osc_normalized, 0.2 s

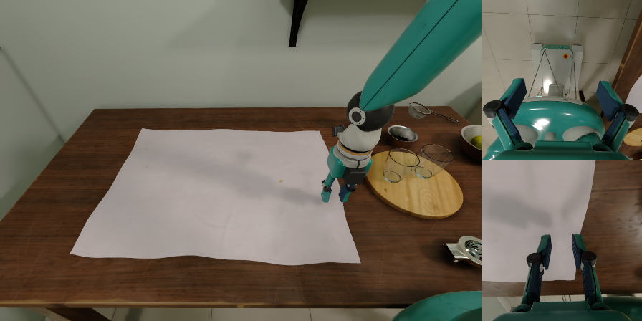R 140 -489 50, 0 0 -100, -100 0 0, 31. L 437 -35 232, 0 0 -100, 0 -100 0, 96. Camera 357 -134 506, 1 -72 -69, -100 -1 -1

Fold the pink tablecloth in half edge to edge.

[0.009, 0.000, -0.128, 0.000, 0.000, 0.000, 0.36, 0.000, 0.000, 0.000, 0.000, 0.000, 0.000, -1.00]
